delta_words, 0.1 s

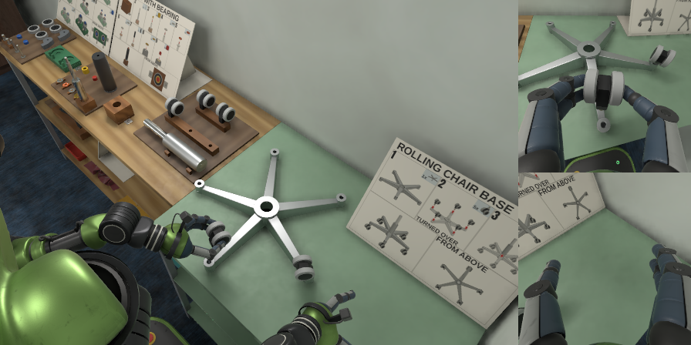R 202 889 281, 81 57 12, 15 0 -99, 126, tips 0 -75 146, 12 74 147, -12 74 147. L -121 904 516, 72 54 43, 52 -2 -86, 43, tips 0 29 144, 12 -31 146, -12 -31 146. Base. Camera 1033, -1 78 62, 100 1 0

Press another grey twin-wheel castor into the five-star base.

R right 0i500500500m500500500 L right 3 down 12 near 10 tipaway 0 close 15t500474491i500523493m500523493 B500500500
